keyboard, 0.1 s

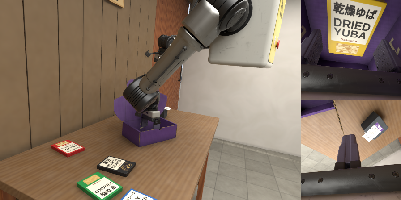R 59 67 1142, -13 98 17, -59 -21 78, 0. L 26 369 1003, 0 100 0, -60 0 80, 94. Base. Camera 424, 2 21 98, 100 -8 0

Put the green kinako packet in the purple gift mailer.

L> a3 r15 s9 e1
